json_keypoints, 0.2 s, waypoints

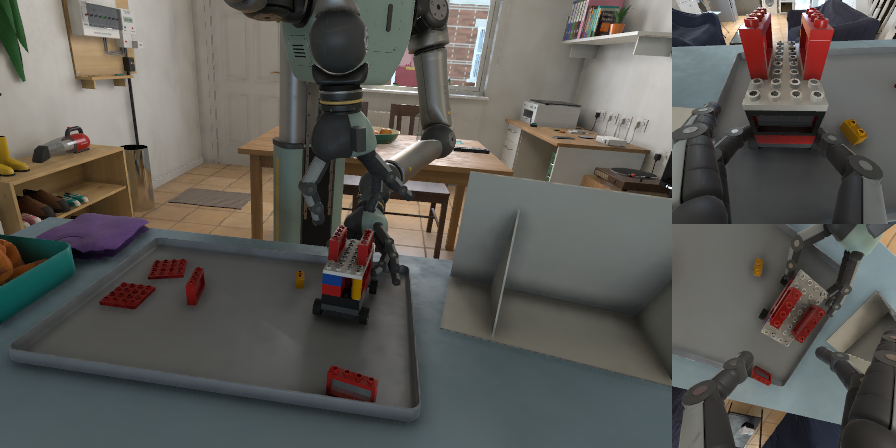R 516 -302 201, 2 11 -99, 14 98 12, 72, tips 0 -45 145, 23 103 129, 0 44 147, -23 100 132. L 452 -222 48, 62 -65 -43, -74 -67 -7, 58, tips 0 40 145, 23 -77 145, 0 -36 147, -23 -78 145. Base. Camera 984 -638 410, -76 52 -38, 54 84 6
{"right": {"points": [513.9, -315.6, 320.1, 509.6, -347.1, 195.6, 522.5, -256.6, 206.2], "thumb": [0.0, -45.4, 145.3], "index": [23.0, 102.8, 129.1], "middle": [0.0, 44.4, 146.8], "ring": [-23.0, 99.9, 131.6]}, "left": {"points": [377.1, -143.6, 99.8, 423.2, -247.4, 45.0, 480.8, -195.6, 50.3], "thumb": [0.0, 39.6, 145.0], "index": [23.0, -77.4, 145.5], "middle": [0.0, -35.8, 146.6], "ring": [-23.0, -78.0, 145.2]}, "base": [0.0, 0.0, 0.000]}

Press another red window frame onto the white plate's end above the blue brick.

{"right": {"points": [529.2, -322.2, 319.7, 529.7, -355.8, 195.4, 528.3, -262.8, 205.4], "thumb": [0.0, -45.5, 145.3], "index": [23.0, 101.4, 129.7], "middle": [0.0, 45.2, 146.8], "ring": [-23.0, 103.1, 128.5]}, "left": {"points": [377.4, -143.5, 99.3, 429.0, -242.1, 44.5, 475.7, -200.2, 49.1], "thumb": [0.0, 20.9, 141.4], "index": [23.0, -78.1, 144.9], "middle": [0.0, -7.5, 139.7], "ring": [-23.0, -78.2, 144.9]}, "base": [-0.2, 0.0, 0.000]}
